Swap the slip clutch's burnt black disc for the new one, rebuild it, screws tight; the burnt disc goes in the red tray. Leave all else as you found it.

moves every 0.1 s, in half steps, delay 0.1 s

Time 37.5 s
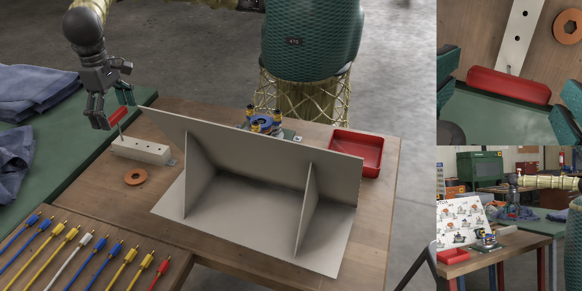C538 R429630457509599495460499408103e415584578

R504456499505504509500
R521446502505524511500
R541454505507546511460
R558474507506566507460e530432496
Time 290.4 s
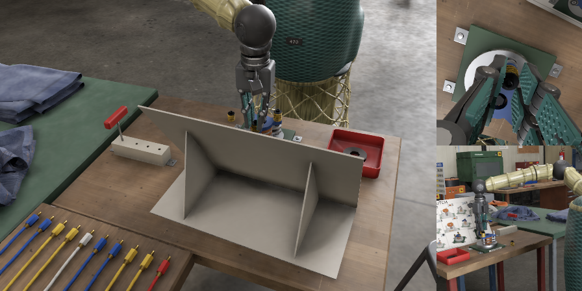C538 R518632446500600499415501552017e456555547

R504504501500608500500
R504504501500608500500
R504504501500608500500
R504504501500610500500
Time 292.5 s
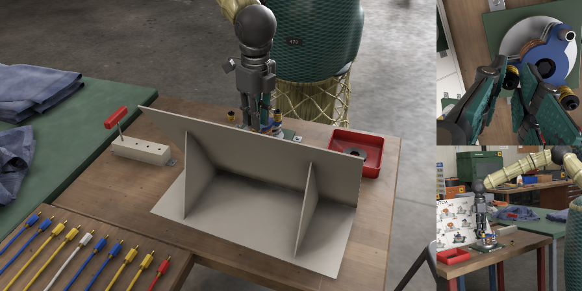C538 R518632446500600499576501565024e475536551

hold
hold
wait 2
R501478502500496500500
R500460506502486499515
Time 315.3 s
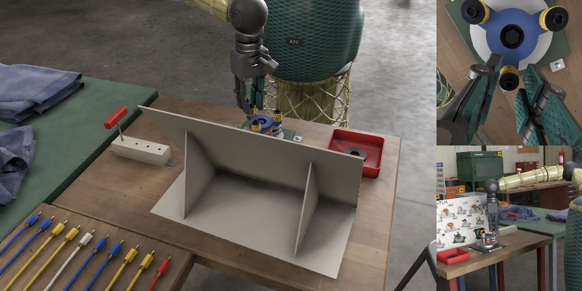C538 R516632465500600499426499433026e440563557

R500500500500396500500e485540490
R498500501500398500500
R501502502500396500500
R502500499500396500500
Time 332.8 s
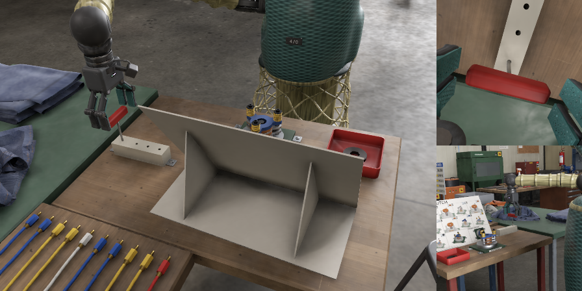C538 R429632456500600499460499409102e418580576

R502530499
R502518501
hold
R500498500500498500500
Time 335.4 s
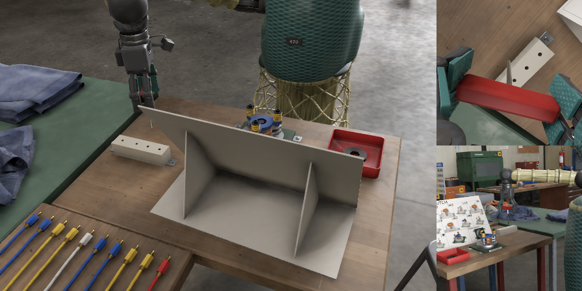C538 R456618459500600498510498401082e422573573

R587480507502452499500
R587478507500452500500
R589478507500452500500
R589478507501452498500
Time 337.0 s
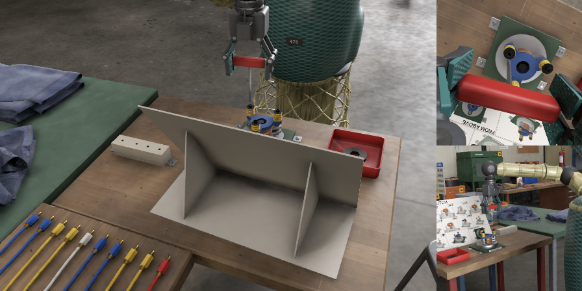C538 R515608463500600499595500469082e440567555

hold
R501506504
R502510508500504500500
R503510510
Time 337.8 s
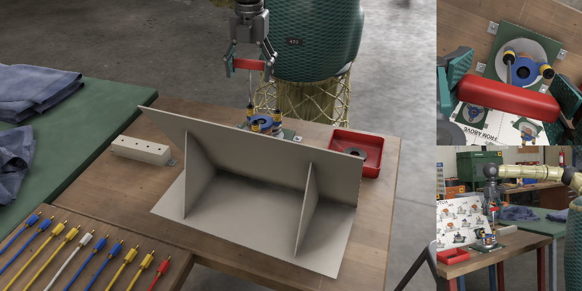C538 R516611466500600499594500466082e438567556

R501502498
R501502498
R502504499
R500504500
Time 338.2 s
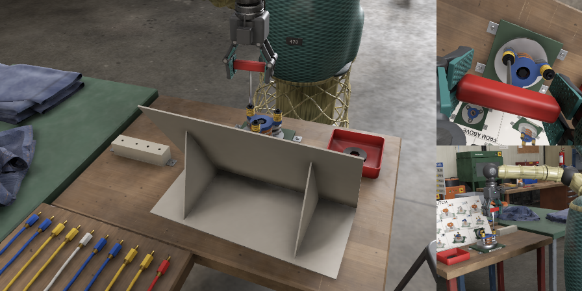C538 R516611465500600499594500466082e438568555

R500504500
hold
hold
R502500499
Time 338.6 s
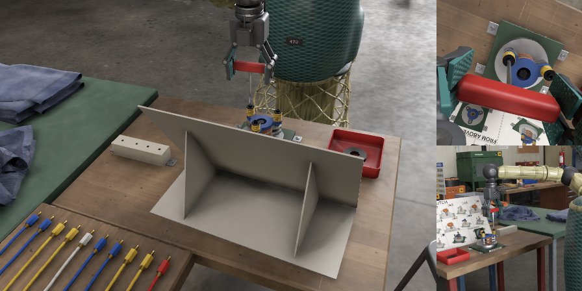C538 R516612465500600499594500466082e438568555

hold
hold
R500500500
R500500500499522498500e498502501
R502500499499562498500
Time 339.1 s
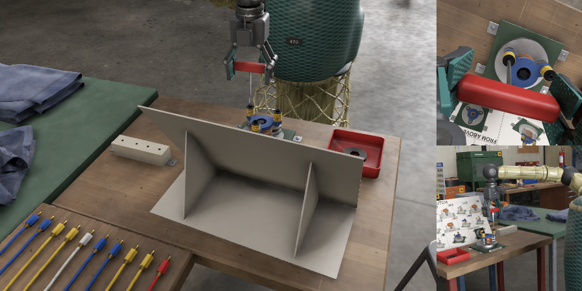C538 R516612465500600499593500464082e438568555

R502500499500590500500
R502500499498598501500
R502500499498600501500
R501500498500598500500
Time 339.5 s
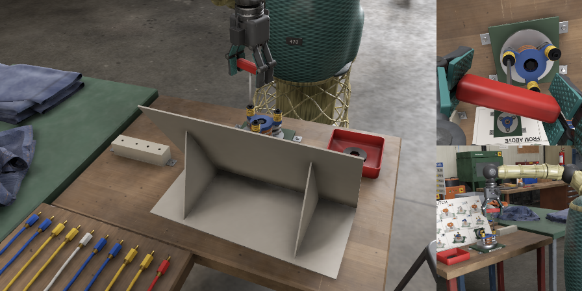C538 R516612465500600499550499414082e440561558

R501500498500598500500
R499500498500598500500
R499500498498600501500
R499500498498600501500e515470510
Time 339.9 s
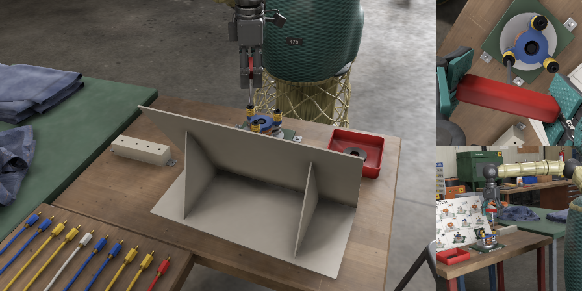C538 R516612465501600499469499405082e443554560

R499500498499598502500
R499500498500598500500
R500500500500582500500
R500500500499548502500
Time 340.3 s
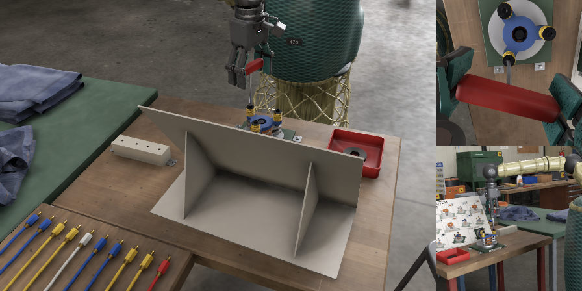C538 R516612465501600499418500443082e447548562

R500500500499526502500
R500500500501520502500
R500500500501520502500
R500500500501518502500
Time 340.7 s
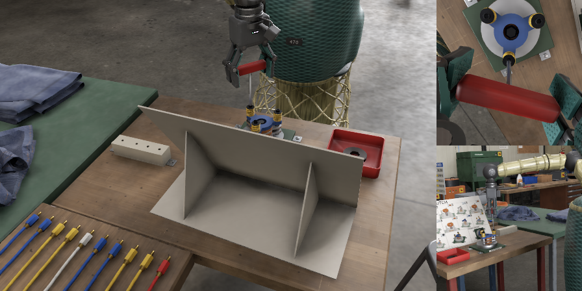C538 R516612465500600499407500463082e448545563

R500500500501518502500
R500500500500520500500
R500500500500520500500
R499500498501520502500
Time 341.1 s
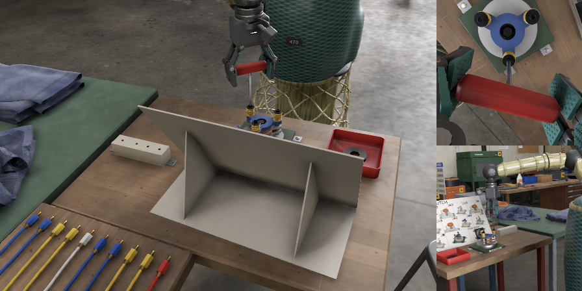C538 R516612465500600499403500476082e449544564

R499500498501520502500
R500500500501518502500
R498500501498518501500
R498500501500520500500
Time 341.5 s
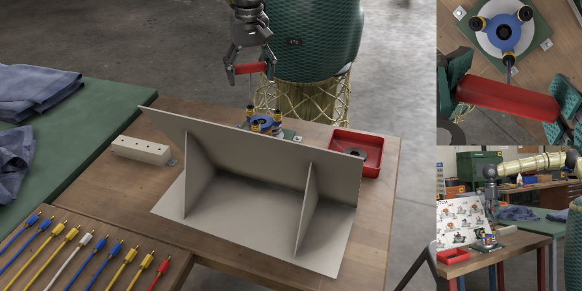C538 R516612465500600499401500488082e450542564

R499500498501520502500
R499500498501520502500
R500500500501520502500
R500500500501520502500
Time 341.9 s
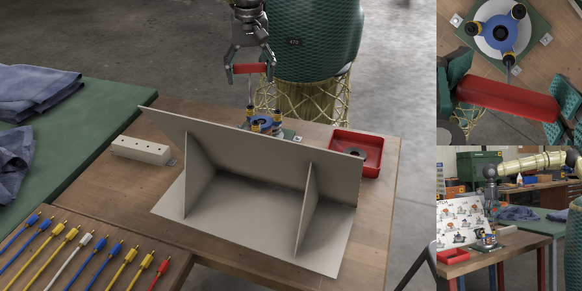C538 R516612465500600499400500502082e451541565

R500500500501518502500
R500500500501518502500
R500500500501520502500
R500500500500520500500
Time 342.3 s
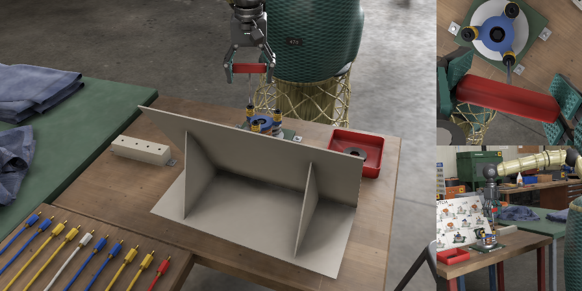C538 R516612465500600499401500516082e453539565

R498500501500520500500
R498500501501520502500
R500500500501520502500
R500500500501520502500
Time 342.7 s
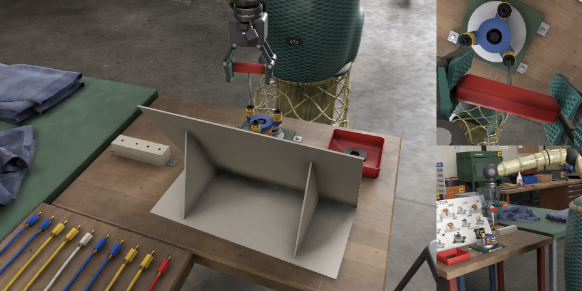C538 R516612465500600499405500531082e454537566

R500500500501520502500
R498500499500520500500
R498500499500518500500
R498500501501518502500
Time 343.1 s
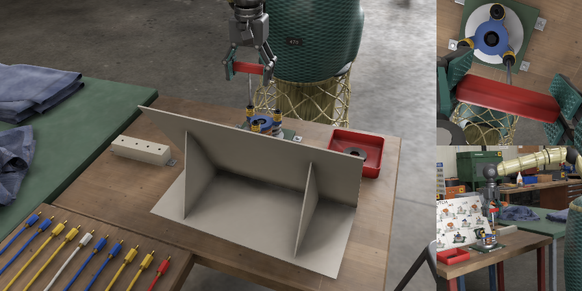C538 R516612465500600499410501544082e455536567

R500500500501520502500
R499500498501520502500
R498500499500520500500
R498500501500520500500
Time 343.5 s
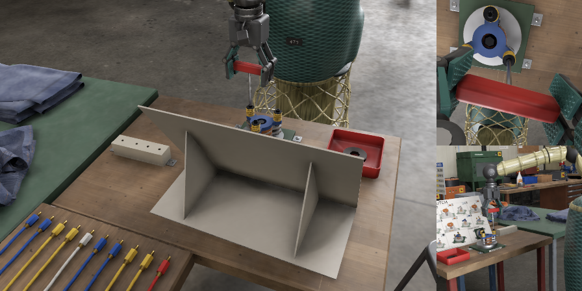C538 R516612465500600499417501556082e457534567

R498500501501520502500
R499500498501520502500
R499500498501520502500
R498500501500520500500
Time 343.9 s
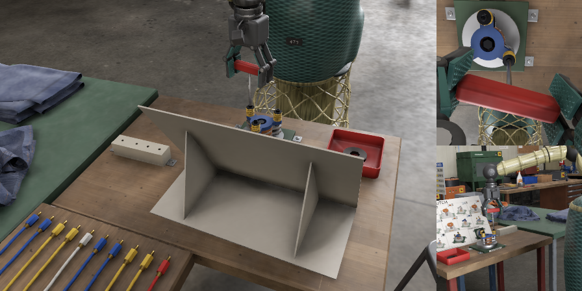C538 R516612465500600499425500566082e458532567

R498500501498520501500
R498500501500520500500
R499500498501520502500
R499500498501520502500
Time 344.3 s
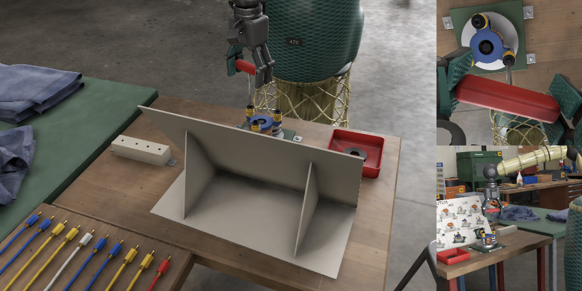C538 R516612465500600499436500577082e460530568

R498500501500520500500
R498500501500520500500
R498498501500520500500
R499498498501520502500
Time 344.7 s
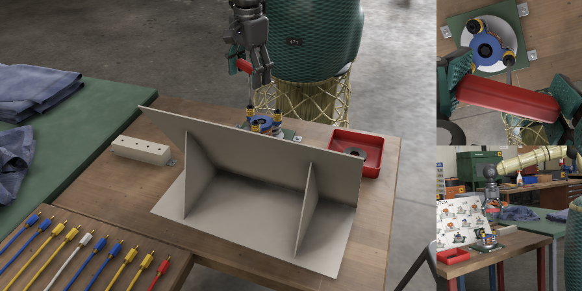C538 R516612465500600499446501584082e462529569

R498498501501520502500
R498498501498520501500
R498498501498520501500
R498498499500520500500
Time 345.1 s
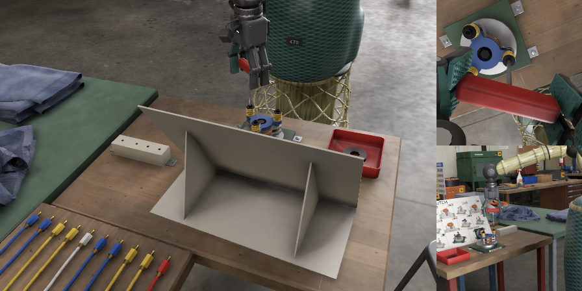C538 R515612465500600499458501591082e463527570

R499498498501516502500
R498498501501512502500
R498498501498510501500
R498498501498508501500
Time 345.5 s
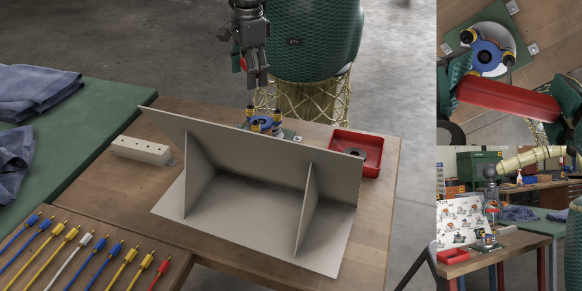C538 R516612465500600499467501594082e465526570

R498498499500508500500
R499498498500508500500
R500498500500510500500
R498498501498516501500
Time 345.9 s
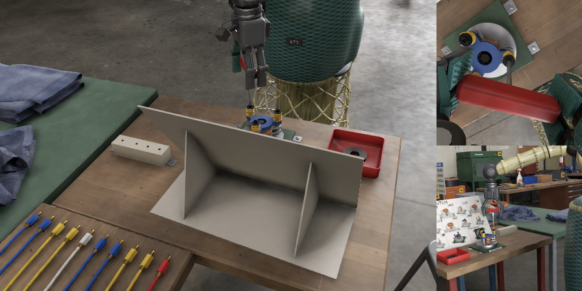C538 R515612465500600500472500596082e466525570

R498498501498520501500
R498498501501520502500
R498498499501520502500
R498498501500520500500
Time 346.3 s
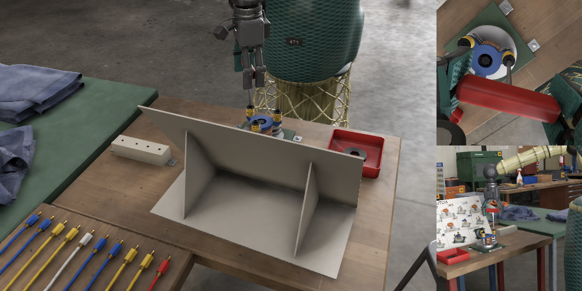C538 R515612465500600499484500599082e468523570

R498498501498520501500
R498498501498520501500
R500498500500516500500
hold
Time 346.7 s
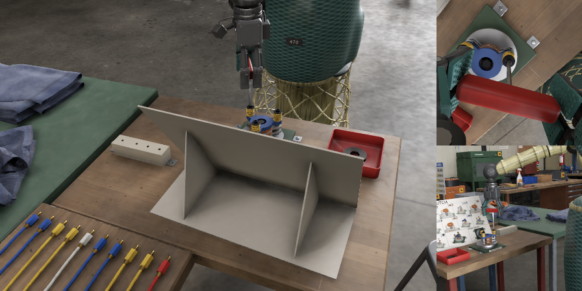C538 R515612465500600499498501600082e470522571

hold
R500498500498510501500
R498498501498518501500
R500498500500520500500
